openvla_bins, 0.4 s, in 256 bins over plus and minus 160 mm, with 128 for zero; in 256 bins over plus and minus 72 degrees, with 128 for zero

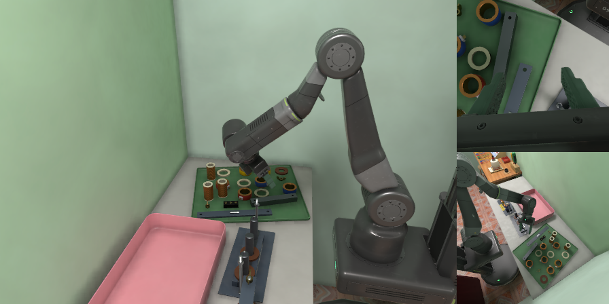R 127 91 1110, 48 64 61, 42 44 -79, 68. Base. Camera 795, -3 -88 -48

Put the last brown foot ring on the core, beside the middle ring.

152 105 196 130 116 119 157 128 128 128
